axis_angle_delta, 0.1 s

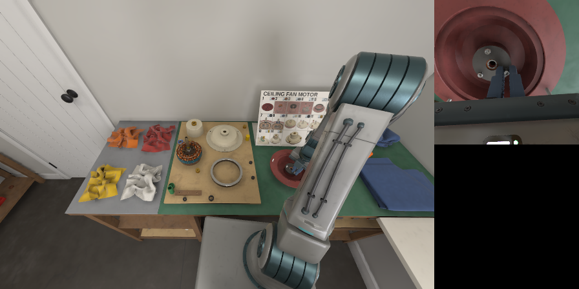R 425 -173 53, 0 0 -100, -74 -68 0, 8. Base. Camera 0 158 717, 64 7 -77, 10 -99 0

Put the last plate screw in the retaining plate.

position: 0.0 0.1 -0.1; gripper: 0.5
base: 0.0 0.0 0.0
